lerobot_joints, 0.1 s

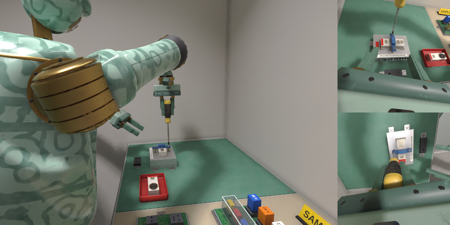R joints 118 -13 -110 50 -94 106 142, 535 74 220, -3 -5 -100, -88 47 0, 29. L joints 52 73 -62 138 58 -39 -144, 441 164 142, 55 -62 -56, -75 -67 0, 70. Torso joints 281. Base. Camera -21 -577 388, 64 74 -19, 75 -66 -3
{"right_j1.pos": 118.3, "right_j2.pos": -12.8, "right_j3.pos": -110.3, "right_j4.pos": 49.9, "right_j5.pos": -94.2, "right_j6.pos": 106.2, "right_j7.pos": 142.1, "right_grip.pos": 26, "left_j1.pos": 52.5, "left_j2.pos": 73.4, "left_j3.pos": -62.1, "left_j4.pos": 138.2, "left_j5.pos": 58.0, "left_j6.pos": -39.4, "left_j7.pos": -144.4, "left_grip.pos": 64, "t1.pos": 280.9, "forward.pos": 0.0, "left.pos": 0.0, "turn_left.pos": 0.0}

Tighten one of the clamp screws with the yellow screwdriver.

{"right_j1.pos": 118.3, "right_j2.pos": -12.9, "right_j3.pos": -110.4, "right_j4.pos": 49.4, "right_j5.pos": -94.2, "right_j6.pos": 106.4, "right_j7.pos": 142.3, "right_grip.pos": 0, "left_j1.pos": 52.5, "left_j2.pos": 73.4, "left_j3.pos": -62.1, "left_j4.pos": 138.2, "left_j5.pos": 58.0, "left_j6.pos": -39.4, "left_j7.pos": -144.5, "left_grip.pos": 64, "t1.pos": 280.7, "forward.pos": -0.1, "left.pos": -0.1, "turn_left.pos": 0.0}
